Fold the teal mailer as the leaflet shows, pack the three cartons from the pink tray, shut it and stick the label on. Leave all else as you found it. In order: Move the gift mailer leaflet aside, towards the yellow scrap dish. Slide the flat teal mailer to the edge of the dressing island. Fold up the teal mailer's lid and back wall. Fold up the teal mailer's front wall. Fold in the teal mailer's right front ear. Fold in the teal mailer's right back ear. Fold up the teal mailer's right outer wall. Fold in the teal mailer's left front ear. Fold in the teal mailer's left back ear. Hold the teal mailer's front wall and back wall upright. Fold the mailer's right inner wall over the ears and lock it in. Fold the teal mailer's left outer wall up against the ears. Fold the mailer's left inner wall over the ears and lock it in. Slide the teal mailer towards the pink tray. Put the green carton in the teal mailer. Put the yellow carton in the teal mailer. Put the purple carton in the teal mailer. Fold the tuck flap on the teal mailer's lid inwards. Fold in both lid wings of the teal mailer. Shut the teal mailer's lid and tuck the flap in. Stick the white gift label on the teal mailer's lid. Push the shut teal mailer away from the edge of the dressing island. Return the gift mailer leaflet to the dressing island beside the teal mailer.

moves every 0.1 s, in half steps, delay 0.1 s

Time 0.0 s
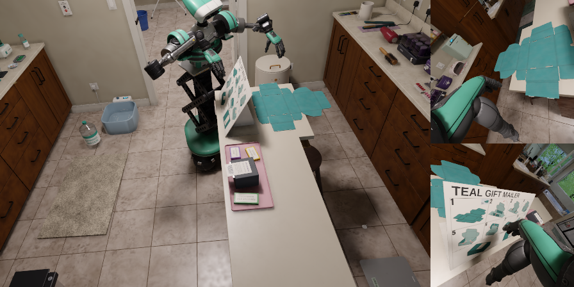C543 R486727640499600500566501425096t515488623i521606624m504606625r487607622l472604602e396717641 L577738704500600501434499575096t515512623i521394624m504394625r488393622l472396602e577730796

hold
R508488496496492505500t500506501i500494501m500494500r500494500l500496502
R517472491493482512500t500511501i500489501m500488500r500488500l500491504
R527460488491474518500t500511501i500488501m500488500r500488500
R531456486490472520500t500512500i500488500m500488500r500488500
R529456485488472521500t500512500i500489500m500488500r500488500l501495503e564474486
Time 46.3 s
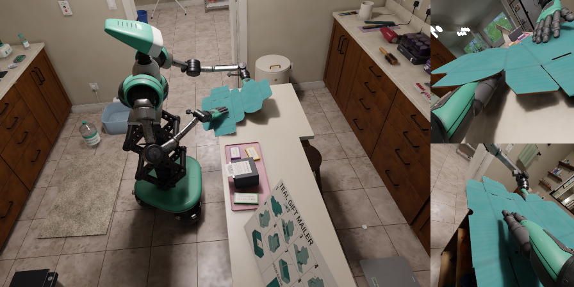C543 R479791601514597520550475583031t556604574i527643597m504656598r482648594l460623585e403761511 L533789651506592460477540589030t555396574i527357597m504347602r482355597l460377585e446749696

R498512499m501494507r501494507
R498518499m501493508r501493508
R498522499m501492508
R497522498m501492509r502492508
R497520498r502492508
R497522498r502493508 Lt498499500
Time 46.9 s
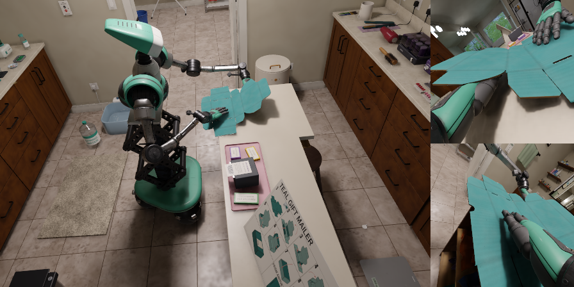C543 R479793601515597521550474583031t556604574i527644596m504656599r482646596l460623585e403762511 L533789651506592460477540589030t555397574i527357597m504347602r482355597l460377585e446749696

R497522498r502493508
R494522498i500499502m500491510r501493508 Lt500499499
R494520498 Lt500499499
Ri500497503m501490511
Ri500497504m501489512 Lt501500499
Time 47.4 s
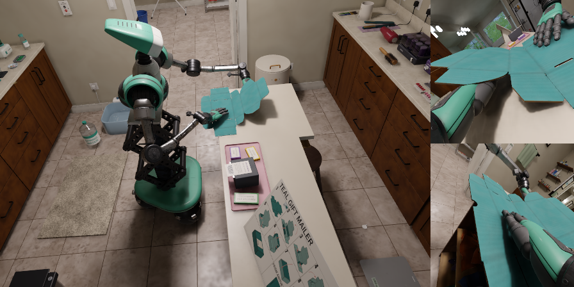C543 R479794601516596522550474582032t556604574i527645595m504656599r482646596l460623585e402762511 L533789651506592460477540589029t554396574i527357597m504347602r482355597l460377585e446749696

Rr502492508 Lt503501499
Rm501488512
R495520496i501498503m502488513r502492508 L493498499496502499500t502500500
R495524496i501497503 L480494497492508497500
R495526496m501488513r502493508 L471488495494514495500
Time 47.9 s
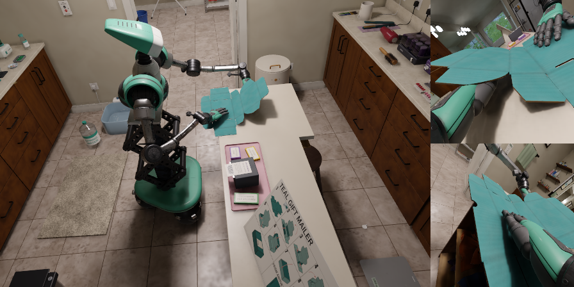C543 R479794601516596522550473582031t556604574i527645596m504655600r482645597l460623585e402762511 L532788651506591459477542588028t553395574i527357597m504347602r482355597l460377585e445750697

R495528496i500497503 L468482495501518493500t505502499
Ri500498502 L473482499509518492500
R495528496i500496503m501488512 L476486502515514497500t509503499
R496530495i500497502r502493507 L480488502517512501500t510503499
Ri500496503 L482490504519512502500
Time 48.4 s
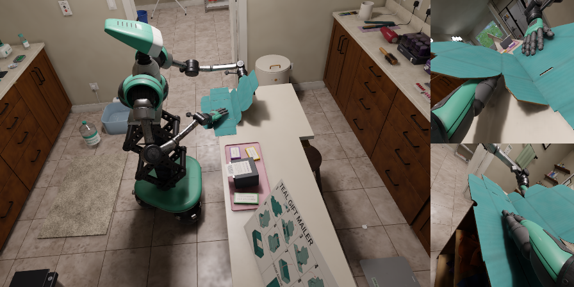C543 R479794601517596524550471582030t556604574i527644596m504655600r482645598l460623585e401762511 L525784650504593463491537592028t551395574i527357597m504347602r482355597l460377585e443750700

Ri500497501m501486513r502494506 L478488506522510502500
Ri500497502m501486514r502493507 L469484507527506501500t509503499
R495530496i500498500m501485514 L462486506523500500500
Rm500484515 L460490502512498497500t509503500
R494530495i500498500m500483516r501492509 L462498501505498496500t509503500
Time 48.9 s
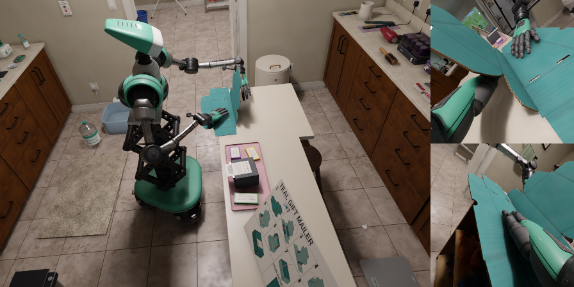C543 R479795601517596524550471582031t556604574i527645593m505656599r483646596l460623585e401762511 L517781652502598481494519598029t555396573i527357597m504347602r482355597l460377585e439750707

Ri499497503m500484516 L466502501502498494500t507503500
R495530496r501491510 L469508501502498494500t503502500
R495530496i499496505r501491509 L470510502501498496500
Rm500483517r501490510 L474514500501498493500t504502501e468508525
R496532495i500496505m501482518 L480514500499496489500t504501501
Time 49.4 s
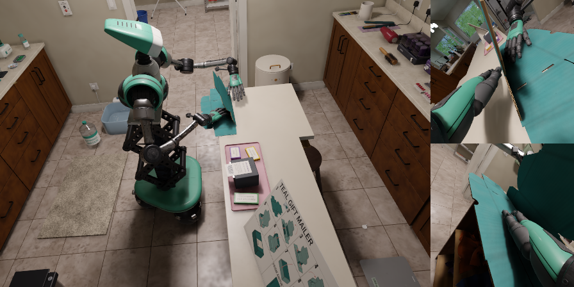C543 R479795601518595524550470582031t556604574i527645593m504656598r482646596l460623585e401762511 L509782652506598483492518598029t553396573i527357597m504347602r482355597l460377585e431754713

R496532495485498513500i500496506r502490510 L486512499499496489500t503501501
Rm501481518r502490511 Lt501501501
Ri500495506m501479519r502489511 L507502501502502501500t501501501
Ri500495506m501479520 L524494501503506510500t501501501
Ri500495506m501479520 L539490502502508514500
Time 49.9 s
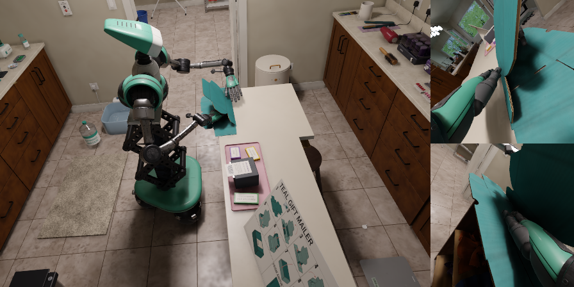C543 R479795601519595524549470582031t556604574i527645594m504655599r482645597l460623585e401762511 L509782652509598483491518598029t553395574i527357597m504347602r482355597l460377585e430754714

Ri500495507m501478520 L552490502499508512500t500501501
Ri500494507 L562498515497502508500
Ri500494507 L572506541493492502500t499500500
Ri500494508 L567508567494484501500t500499500
Rm501477520r502490510 L548504585500480500500t502499499
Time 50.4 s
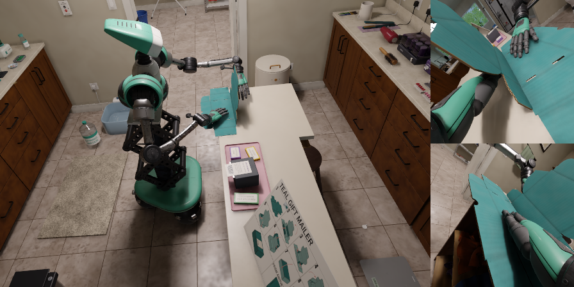C543 R479795601519595525549469582031t556604574i527645596m504655600r482645598l460623585e401762511 L523782659503598479488521597029t552396575i527357597m504347602r482355597l460377585e442748706

Ri500493508 L523498597507480501500t503500499
Ri500492509 L501492602513478503500
Ri500491509m501477520 L483486601515480504500t502501500
Rm501477520 L466480593515482504500
Rm501477520r502491509 L455474584512486504500
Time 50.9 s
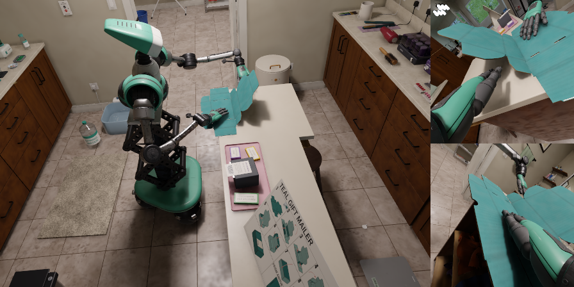C543 R479794601519595525549469582030t556604574i527644597m504654601r482644598l460623585e401761511 L524780682504599488472513595029t555396574i527357597m504347602r482355597l460377585e435745717

Ri500494506m501477519 L444470578512488504500e440484565
L435462561512492504500e436478562
R495534494m501476519r502492508 L426454533514498505500e439474556
L421446507515504507500
L418444492515508507500
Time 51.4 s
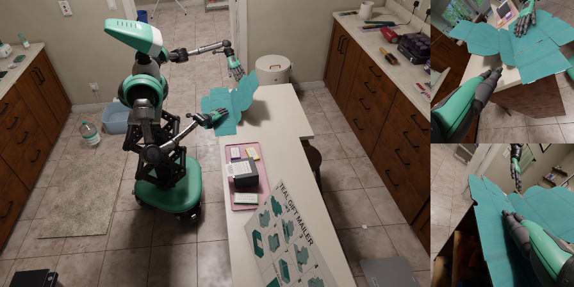C543 R479794601519595525549469581029t556604574i527643597m504653602r482644599l460623585e401762511 L506770698502600500465501594030t556396574i527357597m504347602r482355597l460377585e419739732

Ri500494506r502493507 L420440486515510507500
R493536492 L418442485514510508500
L418440485514510508500
Rm502476520 L417440483514510508500
Rr502494506 L437454486511508506500
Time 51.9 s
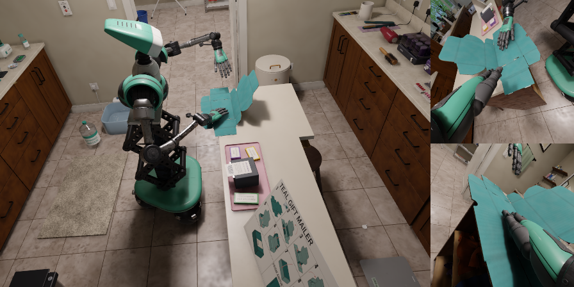C543 R479794601519595525549469581029t556604574i527643597m504653602r482644599l460623585e401762511 L482753695498599515474485595030t556396574i527357597m504347602r482355597l460377585e408729740

L469478491
hold
L503500500500500503500
Ri500494507 L504500501
Rr502494506
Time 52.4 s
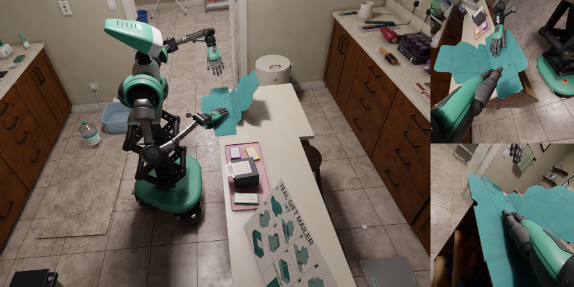C543 R479794601518595525549469581030t556604574i527644596m504654601r482644598l460623585e401762511 L478750694496598518476482595030t556396574i527357597m504347602r482355597l460377585e407727741

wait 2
Rm501475521
L506502499
L507502501
Rm501474522
Ri500493507r502495506
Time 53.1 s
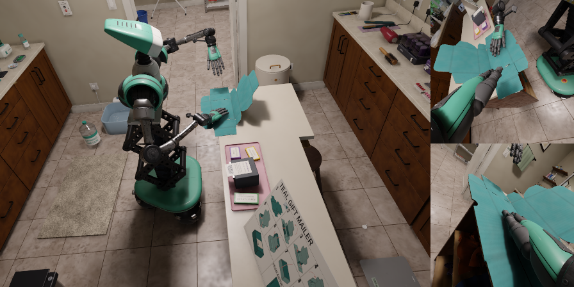C543 R479794601518595525549469581030t556604574i527644596m504654601r482644598l460623585e401762511 L478750694496598518476482595030t556396574i527357597m504347602r482355597l460377585e407728741

hold
hold
R495536494m502475521r502495505 L503502500
Re513502513 Le497492500
Ri499493508r502496504e512496514 Le494486501
Rm501475521r502495505e511492516 L504502501e493482499
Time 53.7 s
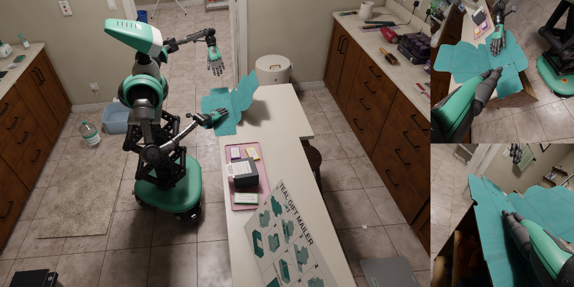C543 R479794601518595525549469581030t556604574i527644596m505654601r483645598l460623585e400761511 L478750694496598518476482595030t556396574i527357597m504347602r482355597l460377585e407726741

Rr501495505e511490516 Le491484498
R495538494i499493507e511486516 Le491480498
Ri499494506e509482517 Le490476497
Ri499493507e508478519 L503504500e490472497
Re507476521 Le488470496
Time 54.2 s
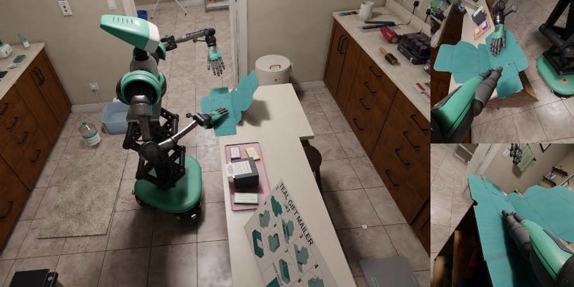C543 R479794601519595525549469582030t556604574i527644596m505654601r483644598l460623585e399755513 L478750694496598518476482595030t556396574i527357597m504347602r482355597l460377585e405721740

Rr501496504e507474523 Le488468496
Re507472523 Le489468494
Ri499492508e507470523 Le491466495
Re509472525 Le491466495
R494538495m501475520r501496505e509472525 Le491468495
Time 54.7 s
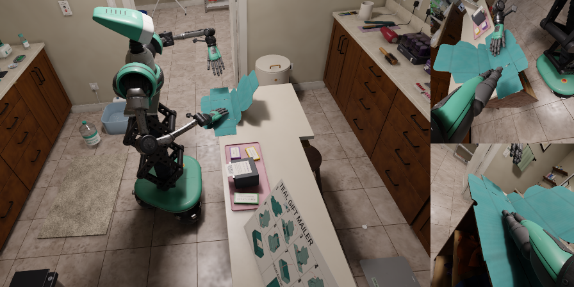C543 R479794601518595525549469581030t556604574i527643597m505654601r483644598l460623585e398745515 L478750694496598518476482595030t556396574i527357597m504347602r482355597l460377585e402712739

Rm500475520e510472526 Le492470494
Re510472526 Le494468495
R495538494r500497504e510472526 Le494468495
Re512472527 Le495470494
Rr500496504e512472527 Le495470494
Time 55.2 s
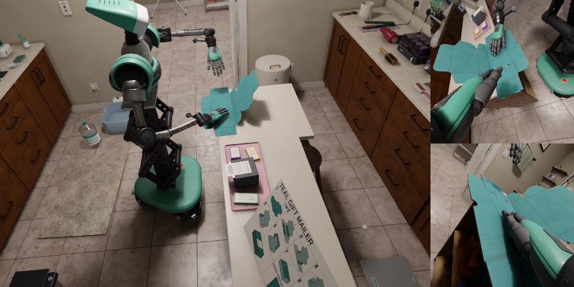C543 R479794601519595525549469581029t556604574i527643597m505654602r483645598l460623585e398736518 L478750694496598517476482595030t556396574i527357597m504347602r482355597l460377585e400704738

Ri498493507r501493507e513472528 Le495470494
Rr500497502e512472530 Le498470493
Rr500496503e513476528 Le498472493
R495538494r500498502e513482525 L506500502e498478496
Rr500497503e513490523 Le498484496
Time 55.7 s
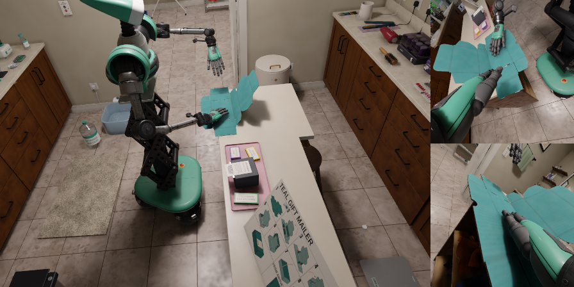C543 R479794601519595524549469581029t556604574i527643597m505653602r483644598l460623585e399727522 L478750694496598517476482596030t556396574i527357597m504347602r482355597l460377585e400697736

R495536494e511494521 Le500488497
Ri498493508m500475520r500498502e510496520
Rr500497503 L506500499
hold
hold
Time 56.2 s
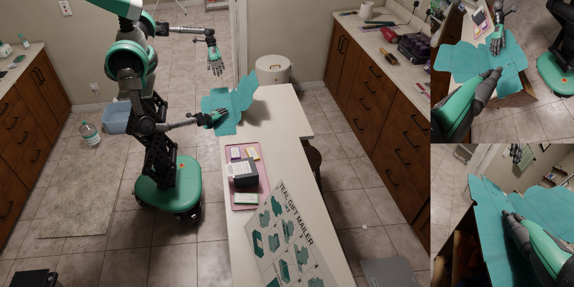C543 R479794601519595524549469581030t556604574i527644597m505654601r482644598l460623585e399725523 L478750694496598517476482596030t556396574i527357597m504347602r482355597l460377585e399695735

Ri498493507
R495534494r500498503
hold
Ri499493507m500475521
Lt508506503i500504504m500502502r500501501
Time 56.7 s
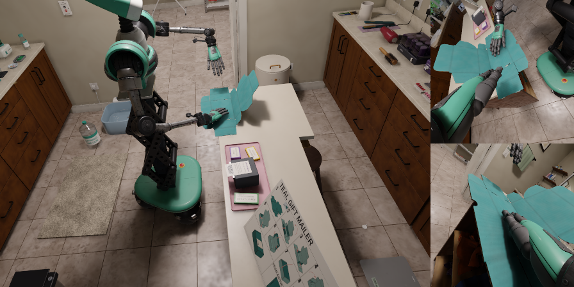C543 R479794601519595524549469581029t556604574i526643597m504654602r482645598l460623585e399725523 L478750694496598517476482596030t556396574i527357597m504347602r482355597l460377585e399695735

Lt522529518i499515514m501512510r500517513l501507506
Rr501498502 Lt516559537i498524521m502528519r503568521l505535519
Rm500474521 Lt485584546i497530521m502534518r507598489l514572506
Ri499493508 Lt446587533m501531512r507581455l517574473
Lt448560515i499515507m501520505r505538449l510548459
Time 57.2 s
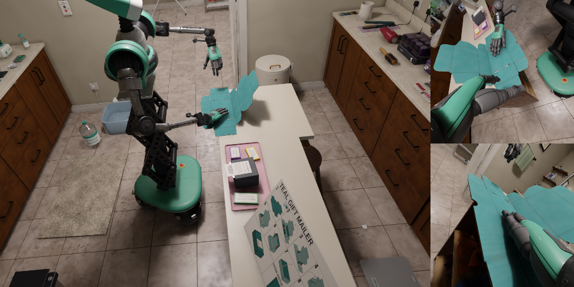C543 R479794601519595524549470581030t556604574i527644597m504654601r482645598l460623585e399725523 L478750694496598517476482596088t541491626i524390622m506386624r490458582l473458582e399695736

Lt464529501m500511502l507514470
Lt485513497i500503501r500500492l504500488
Ri499494507 L504502501t492506498l501499495
Ri499493507
Ri499492508m500473521
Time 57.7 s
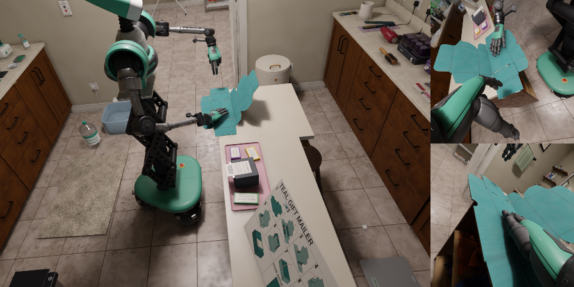C543 R479794601519595524549469581030t556604574i527644597m504654601r482645598l460623585e399725523 L478750694496598517476482596096t516512623i524394624m506393625r490460566l478461560e399695735

Ri499491509
R495530494i499493507 L505502494t499493501i500507501m500503500
R495510494 L512506461497504500500t500488501i500512501m500509500
R490490490r500499501 L518510425493506499500t500485501i500515501m500512500
R463488476483502515500i500495505 L519512404490508500500t500487500i500512500m500512500
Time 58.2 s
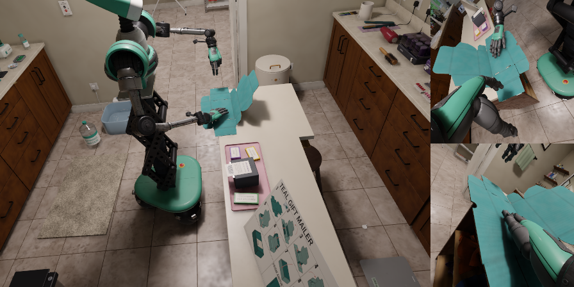C543 R478791601516596522550473582023t556604574i526638603m503647609r483643599l460623585e398725522 L480751684497599514479486597077t515498624i524408625m506404625r490460566l478461560e402699733

R427492461485504513500m502479516r500502498 L516510401490508500500t500495500i500505500m500512500
R404496453487506513500i501505495m502481514r500502498 L513508401491508498500t500495500i500504500m500505500
R400496453489506511500i501506494 L513508401491510498500m500505500
R402496454490506510500i501505494m503484511 L513510401491510498500t500494500m500501500
R406496455490506510500m503488508 L517512404491508498500t500488500i500504500m500504500r500500498l501500498
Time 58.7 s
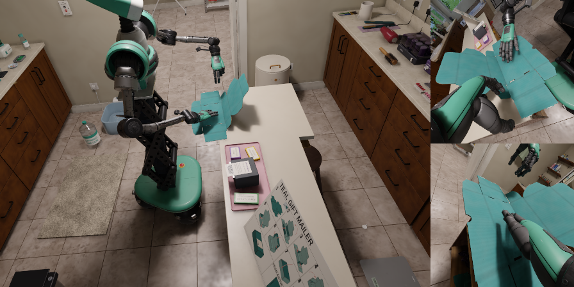C543 R455788590511598515557481580017t556604574i527643598m505629622r483645598l460623585e382716510 L484754658498600507487493599062t515490624i524414625m506413625r490460566l478461560e412708722

R412488457492508507500i500501499m501508494 L517512404490508497500t500498500i500501500m500501500r500501500l501500500
R411486458492506507500m499518487e427444473 L518514405490508497500t500504500m500501500r500500501
R408484459494506508500m499517487e426440478 L516532414493506499500r500500501
R414484461495506506500m499511491e434438481 L518550428496504499500t500504500i500499500
R444492474m499508491e459460488 L519572444
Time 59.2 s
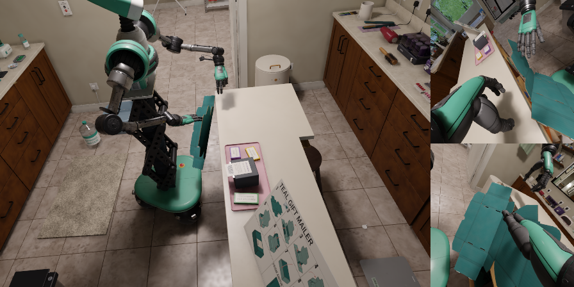C543 R434785580507599511562487577026t556604574i527643597m505648608r483645598l460623585e364702503 L488761638499600501492499600062t515492624i524415625m506414625r490460566l479461560e421714707

R479496491e482484496 L519582459
Rm500504496e497500500 L514580478
R502500501499500502500 L506566492498500499500
R500500500 L499540502
L498514503
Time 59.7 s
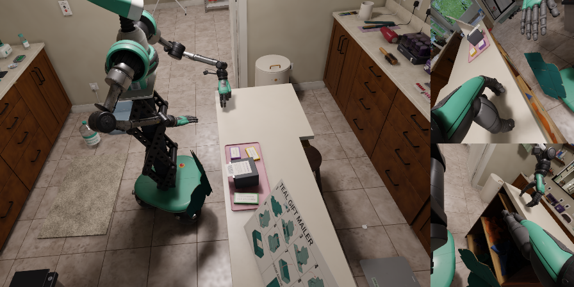C543 R432784579507599510562488577029t556604574i527643597m504654602r483645598l460623585e361700503 L491778632499600500492500600062t515492624i524415625m506414625r490460566l479461560e422718699

L499500502
hold
hold
hold
hold
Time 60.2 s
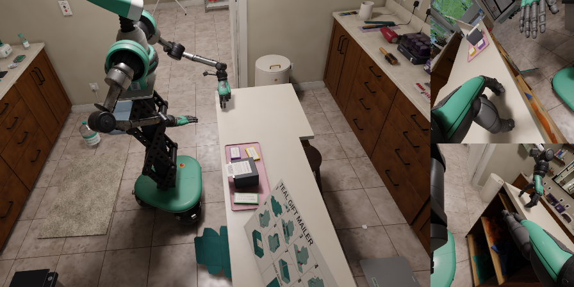C543 R431784579507599510562488577029t556604574i527643597m504654602r483645598l460623585e362700503 L491778632499600500492500600062t515492624i524415625m506414625r490460566l479461560e422718699

R501502498 L499498502
hold
hold
hold
hold
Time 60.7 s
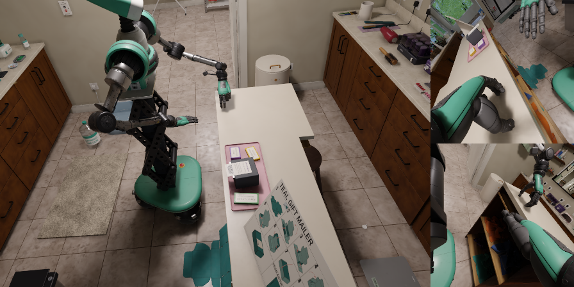C543 R432785579507599510562488577029t556604574i527643597m504654602r483645598l460623585e362700503 L491778632500600500492500600062t515492624i524415625m506414625r490460566l479461560e422718699

L500504500
L498508499
L498512499
L500514500
L500516500
